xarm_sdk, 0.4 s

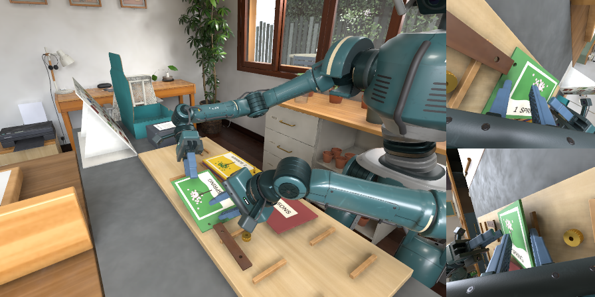R 572 -296 67, 26 74 -62, 0 -64 -77, 30. L 572 -153 54, 32 -69 -65, 27 -59 76, 30. Base. Camera 809 232 423, -49 -76 -43, -84 55 -1
right.set_servo_cartesian([572.4, -296.0, 66.8, -128.6, -9.5, -12.0])
right.set_gripper_position(232)
left.set_servo_cartesian([572.4, -152.6, 54.5, 130.2, -0.2, 24.5])
left.set_gripper_position(230)
base.move(0.0, 0.0, 0.0)

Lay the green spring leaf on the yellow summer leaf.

right.set_servo_cartesian([571.9, -293.2, 65.5, -128.6, -9.5, -12.0])
left.set_servo_cartesian([572.3, -153.0, 53.6, 130.2, -0.1, 24.5])
left.set_gripper_position(232)
